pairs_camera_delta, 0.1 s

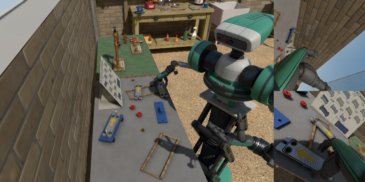R 205 -45 1747, 0 82 58, -99 9 -12, 66, tips 15 6 124, 23 87 125, 7 87 126, -10 40 66, -22 39 59. L 349 120 818, -47 -88 -7, 83 -41 -39, 96, tips 15 12 123, 21 -106 124, 4 -106 125, -13 -107 122, -28 -104 102. Base. Camera 1028, -2 -81 -58

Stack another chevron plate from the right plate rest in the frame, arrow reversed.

R: position x=+0 y=+8 z=+5 rotation rx=+0.0 ry=+0.0 rz=+0.1 grip=-1 thumb thumb_x=+0 thumb_y=+0 thumb_z=+0 index index_x=+0 index_y=+0 index_z=+0 middle middle_x=+0 middle_y=+0 middle_z=+0 ring ring_x=+0 ring_y=+0 ring_z=-1 little little_x=+0 little_y=+0 little_z=-1 | L: position x=+0 y=+0 z=+0 | base forward=+0 left=+0 turn_left=+0.0
